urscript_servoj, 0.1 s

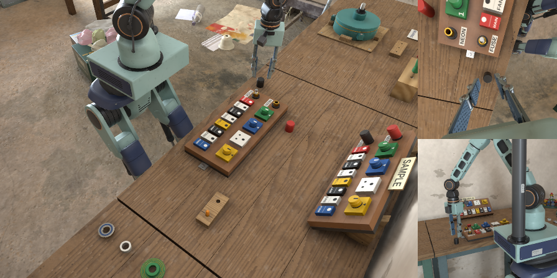R joints -35 27 13 117 -10 37 -65, 328 303 69, 0 0 -100, -87 -49 0, 42. Torso joints 346. Base. Camera 770 -602 777, -41 54 -74, 79 61 2
servoj([-0.6079, 0.4630, 0.2224, 2.0486, -0.1720, 0.6484, -1.1396])
rq_move(178)
set_torso([0.346])
set_base([0.000, 0.000, 0.0000])

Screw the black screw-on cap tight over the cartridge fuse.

servoj([-0.6101, 0.4673, 0.2274, 2.0465, -0.1756, 0.6449, -1.1464])
set_base([0.000, 0.000, -0.0001])
